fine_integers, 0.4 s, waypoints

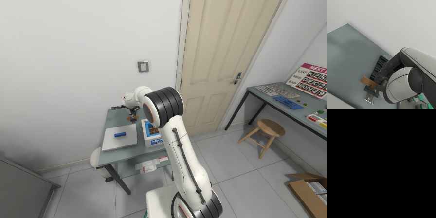R 740 218 51, 0 0 -100, 100 0 0, 0, tips 21 57 176, 33 76 178, 9 77 177, -14 59 81, -31 59 73. Base. Camera 24 136 709, 73 -20 -65, -26 -97 0
74018,21782,5136,-22126,-22236,-27,0,2123,5668,17615,3336,7613,17829,919,7672,17748,-1420,5860,8068,-3076,5895,7274,0,0,0

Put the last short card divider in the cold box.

73489,21192,10177,-20678,-23566,-72,0,2298,6799,17261,3189,6962,17602,881,7233,17564,-1487,6172,7891,-3025,5899,7214,8,39,0
